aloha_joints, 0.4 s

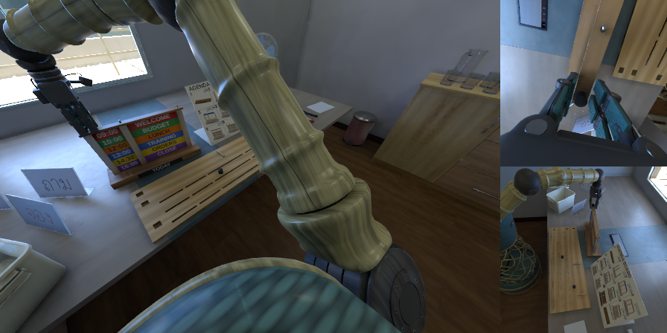R joints 132 -1 42 66 -30 -76 128, 848 100 252, 0 0 -100, -100 -2 0, 31. Torso joints 443. Camera 116 -49 546, 58 -43 -69, -59 -81 0
[2.309, -0.019, 0.728, 1.160, -0.519, -1.326, 2.241, 0.27, 0.443]

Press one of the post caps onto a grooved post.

[2.321, -0.023, 0.729, 1.134, -0.507, -1.357, 2.230, 0.27, 0.443]
